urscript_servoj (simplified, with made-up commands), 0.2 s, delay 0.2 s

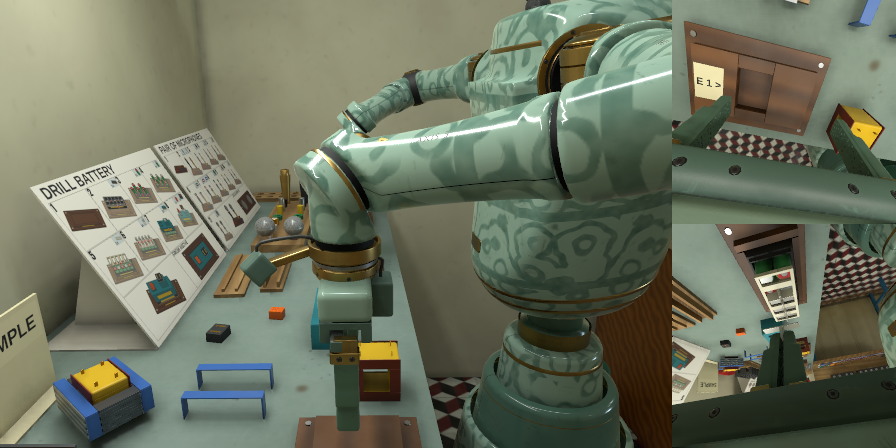R joints 91 70 -101 130 119 -51 150, 362 -156 949, 0 67 -75, -100 0 0, 2. L joints 90 83 -97 119 109 -92 65, 379 400 901, 0 0 -100, 0 -100 0, 110. Torso joints 312. Base. Camera 366 833 1198, 4 -96 -29, -100 -4 -3
right: servoj([1.5941, 1.2266, -1.7624, 2.2615, 2.0685, -0.8937, 2.6171])
right: rq_move(250)
left: servoj([1.5684, 1.4400, -1.6947, 2.0775, 1.9016, -1.6100, 1.1350])
left: rq_move(0)
set_torso([0.312])
set_base([0.000, 0.000, 0.0000])

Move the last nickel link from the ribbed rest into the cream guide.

right: servoj([1.4724, 1.1875, -1.7979, 2.2124, 1.9342, -0.7706, 2.5532])
right: rq_move(255)
